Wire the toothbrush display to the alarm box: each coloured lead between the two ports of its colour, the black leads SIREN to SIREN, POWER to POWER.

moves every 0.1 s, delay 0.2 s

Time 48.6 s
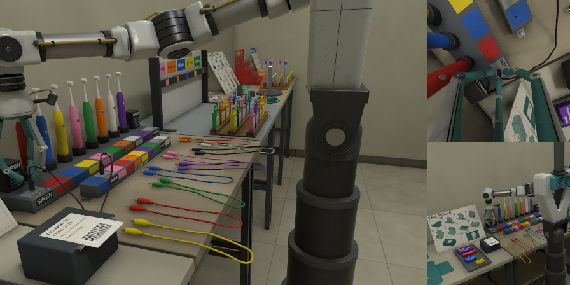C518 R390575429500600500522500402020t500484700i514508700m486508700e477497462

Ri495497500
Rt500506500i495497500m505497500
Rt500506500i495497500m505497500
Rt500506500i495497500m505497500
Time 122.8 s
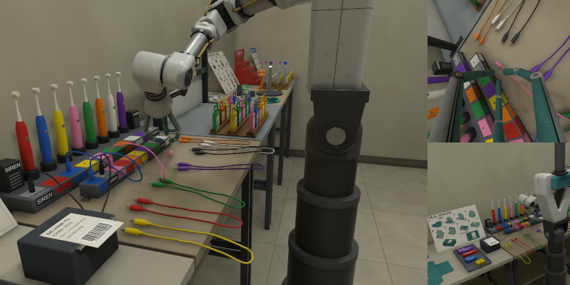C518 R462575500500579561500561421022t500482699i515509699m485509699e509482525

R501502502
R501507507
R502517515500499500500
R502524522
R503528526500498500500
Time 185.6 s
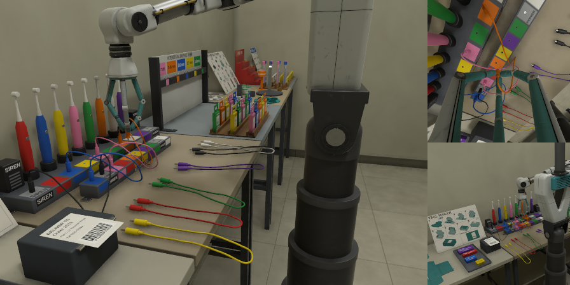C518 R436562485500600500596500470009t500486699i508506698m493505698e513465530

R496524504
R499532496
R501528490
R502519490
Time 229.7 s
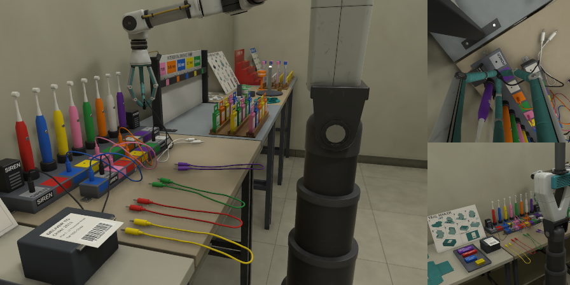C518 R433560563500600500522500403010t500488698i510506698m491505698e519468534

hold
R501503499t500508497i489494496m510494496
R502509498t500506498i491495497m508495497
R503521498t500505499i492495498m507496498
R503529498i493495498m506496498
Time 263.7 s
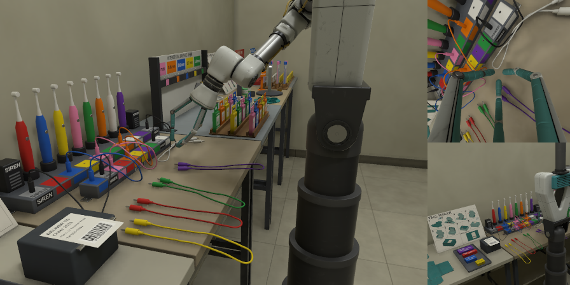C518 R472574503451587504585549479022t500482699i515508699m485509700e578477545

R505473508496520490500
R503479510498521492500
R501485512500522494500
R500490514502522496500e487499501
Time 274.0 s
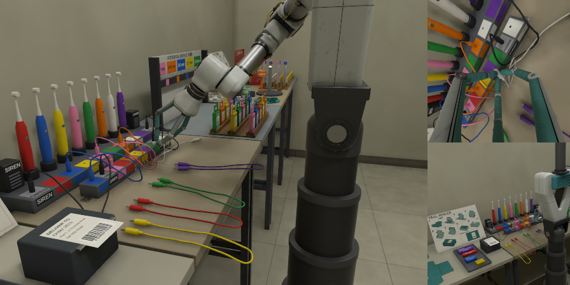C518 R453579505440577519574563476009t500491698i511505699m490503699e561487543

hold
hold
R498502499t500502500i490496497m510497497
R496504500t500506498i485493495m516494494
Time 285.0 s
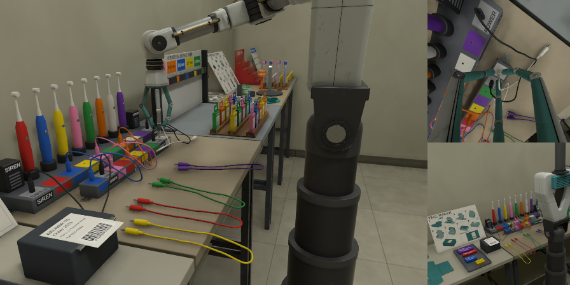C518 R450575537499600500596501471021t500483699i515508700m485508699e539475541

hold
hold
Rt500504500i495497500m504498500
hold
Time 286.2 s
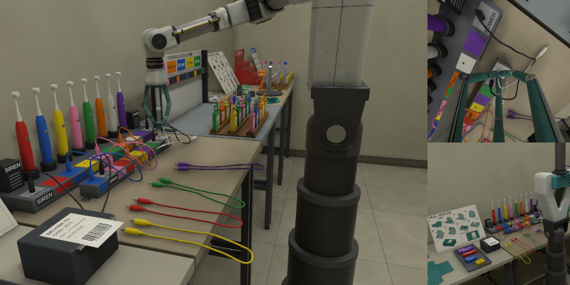C518 R450574537499600500596501471004t500493700i507504700m492505700e539475542

Rt500511495i483490493m515490493
hold
Rt500510496
Ri485492493
R500501498
R500504498
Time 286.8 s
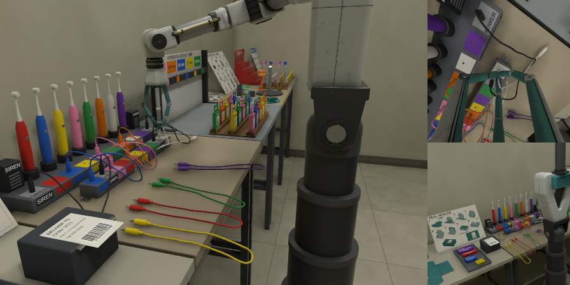C518 R450575537499600500596501471001t500494699i505503700m492504699e539475542

R501508498
R502512498
R503515498
R503516498500500499500e495504498
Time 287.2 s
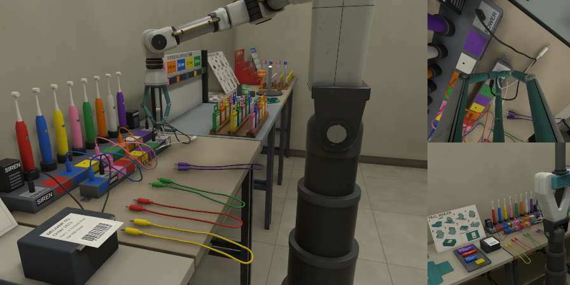C518 R450575537499600500596501471001t500494699i505503698m491504699e539476541

R503517499t500506498i491495498m510495497
R501514498t500507498m511495497
R502514498i489494497m511494497
Rt500509497i487493496m512493496
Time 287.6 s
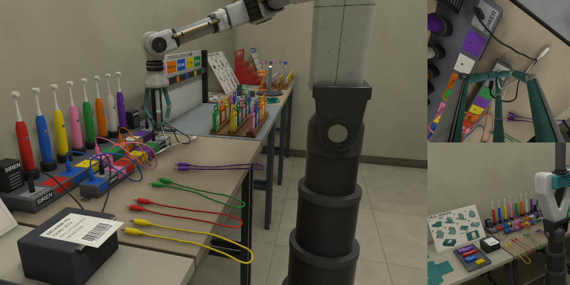C518 R450577537499600501596501471002t500493699i506503698m492504698e538476541

R503512498t500510497i486492495m514492495
R502508498t500511496i485492494m515492495
R502505498
R502504498
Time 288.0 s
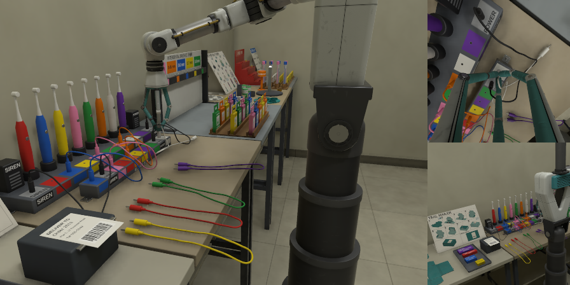C518 R450577537499600501596501471002t500493699i506503698m492504698e538476541

R502504498
hold
hold
R502501498t500509497i487493495m513493495
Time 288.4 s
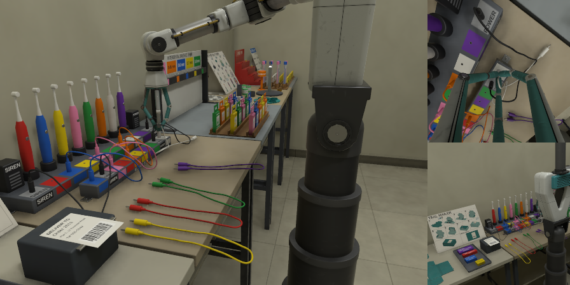C518 R450577537499600500596501471002t500494698i505503699m492504699e538476541

R502499498t500501499i496498498m505497498
R501498498t500492500i506504500m496503500
Rt500490501i509506501m493504501
Rt500491501i510507501m493505501
R501498498t500496501i505503501m496503501
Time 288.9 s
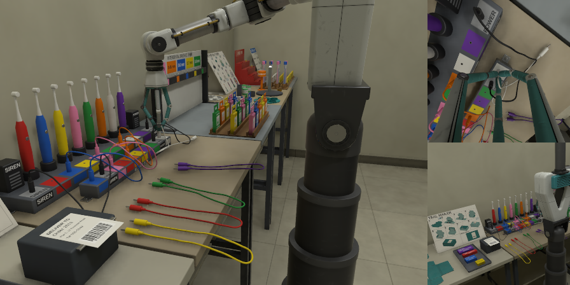C518 R450577537500600500596500471009t500488698i508504698m490505698e538475541

Rt500499500
R501497498
R501491499500501500500
R501483499501502500500i499500500
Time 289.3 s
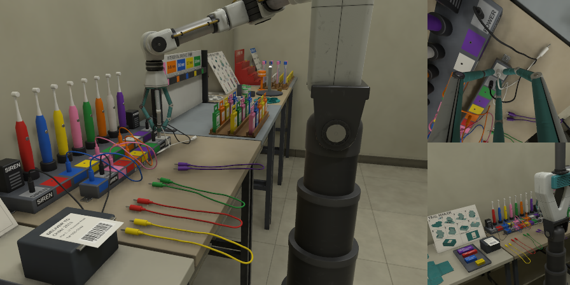C518 R450576537500600500596500471023t500482699i516509700m485509700e538475541

R501467498502505500500
R501454498503507499500
R501443498504510499500
R504442498505513500500e505481503
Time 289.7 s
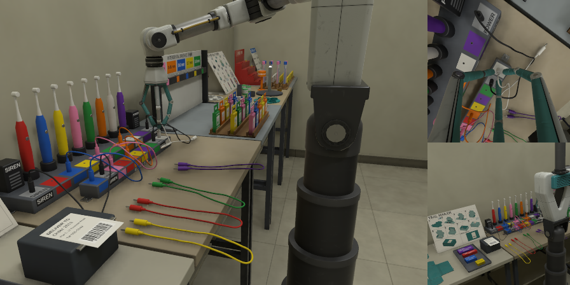C518 R450570537500600502594501467022t500482699i515509700m485509700e540472542

R507458498507517501500e508485503
R511478500508520503500e509493503
R512498500509521503500e511499503
R513508501509521504500
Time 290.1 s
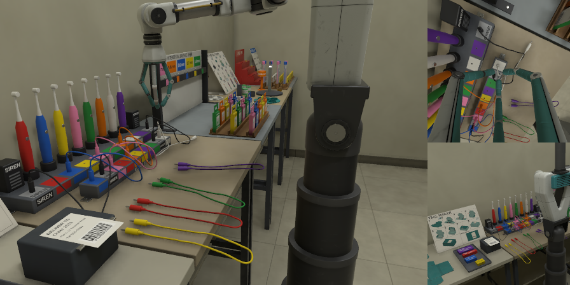C518 R451553537500600508588504452022t500482699i515509700m485509700e543467543

R512511500510521504500
R512511500510521505500
R512512500510521505500
R512513500509521505500
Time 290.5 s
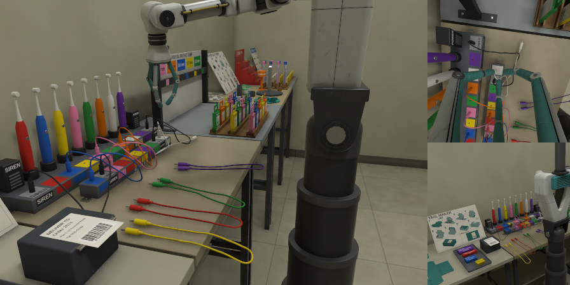C518 R455555539499598520573514433022t500482699i515509700m485509700e545469544

R511513500509522505500
R511512500509522505500
R511512500510521504500
R511512500510521504500
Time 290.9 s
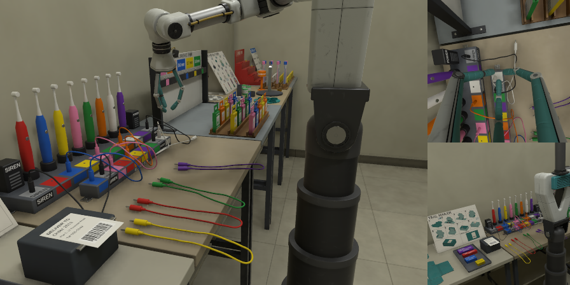C518 R459559540499595531552526419022t500482699i515509700m485509700e545471544

R511512500510521504500
R510512500510522505500
R510512501510521505500
R510512501510521505500
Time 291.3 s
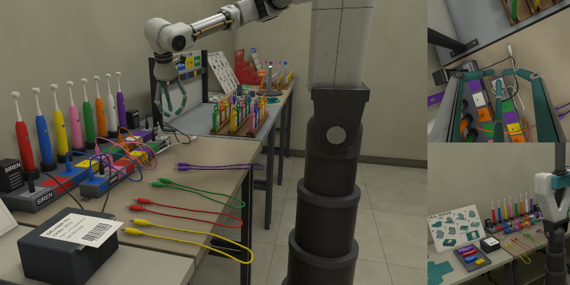C518 R463564541504591541528538412022t500482699i515509700m485509700e543475543

R511512501510521505500
R511512501510521505500e489509495
R511513501509521504500e488509494
R511513501509521504500e488510494
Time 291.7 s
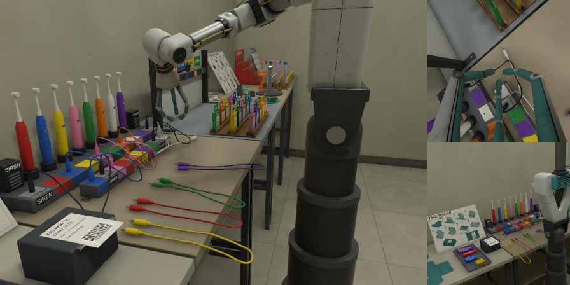C518 R467568543510586550503550413022t500482699i515509700m485509700e539479541

R510513502509521504500e489511494
R510512501509519504500
R507508501507514504500
R506505500505509502500
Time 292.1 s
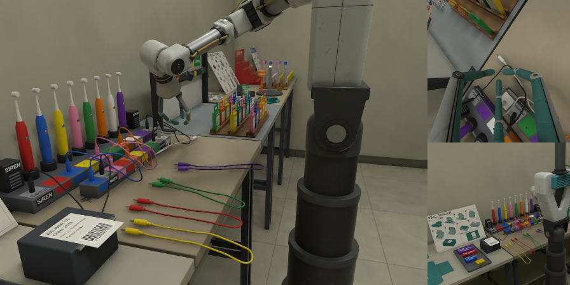C518 R471573544521581555477559423022t500482699i515509700m485509700e535482539

R504502500502505501500
hold
hold
hold
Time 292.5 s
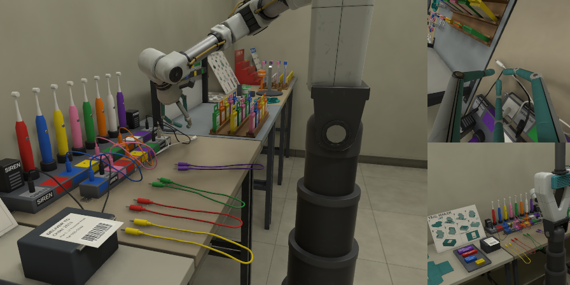C518 R473575544524579557469562428022t500482699i515509700m485509700e534484538

R502502501
R505507505
R509516512
R513524518500501500500
R515527522
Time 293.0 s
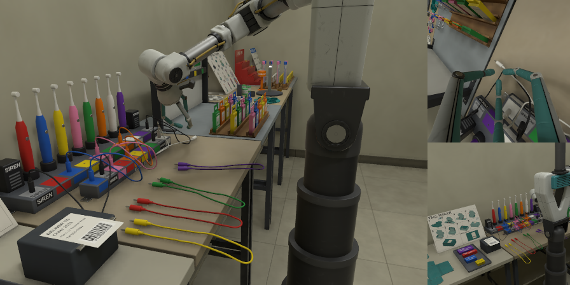C518 R474577546524579557469562427022t500482699i515509700m485509700e535485538

R514526521
R511521516
R508516510
R505512506
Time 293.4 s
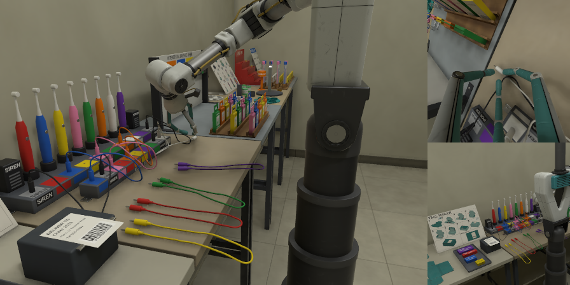C518 R479587554525579556469562428022t500482699i515509700m485509700e538487539

R503509504m501500500
R502505502
hold
hold
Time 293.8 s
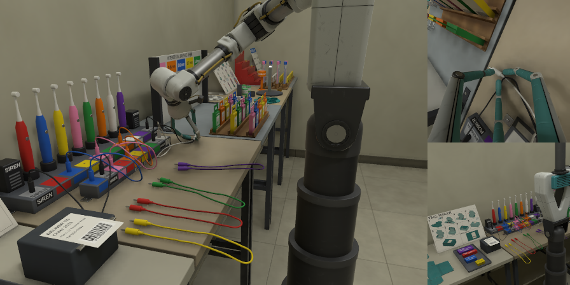C518 R480591556525579556468562428023t500482699i515509700m484509700e539489539

R501500499500501500500t500502500i498499500m503499500
Rt500504500i496497500m505498500
Rt500504500
Rt500501500i498499499m503500499
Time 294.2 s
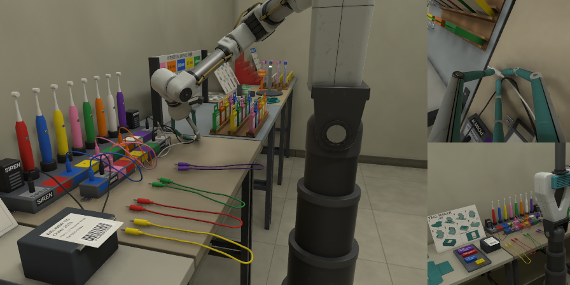C518 R480591556525579556468561428019t500484699i514508699m485507700e539489539

Rt500506498i493496497m509496497
Rt500505499i494497498m508497498
Rt500503499i496498499m505499499
Rt500501500i497499500m503500500
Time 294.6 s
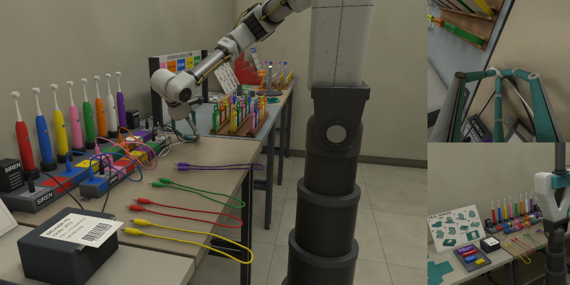C518 R480591556525579556468561428007t500489698i508504698m492504698e539489539

hold
hold
R501499499t500502500i496499499m504499499
Rt500501500i497499499m503500499
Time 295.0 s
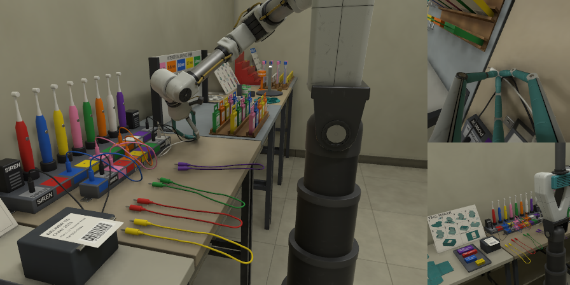C518 R480591556525579556468561428005t500491698i508503698m492503699e539489539

R501498499
R501494499i498500500m502500500
R503488499500499500500t500499500i499500500m501501500
R509478498498495500500
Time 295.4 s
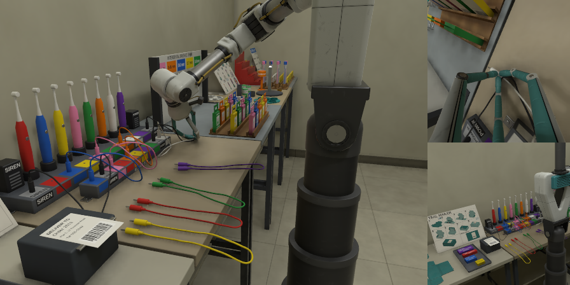C518 R480591556525579556468561428004t500491698i507503698m492503698e539489539

R516468497496491500500t500497501i504503501m496503501
R521461493494487500500m496502501
R523461488493483500500i503502501e545473514
R517471478494481500500
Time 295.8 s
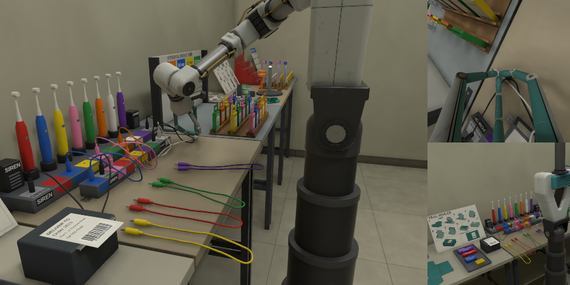C518 R483584555521581555473559424008t500489699i508505699m491505699e548483542

R510482469494479500500
R504491463495478500500
R501493462495478500500
R502495462495478501500
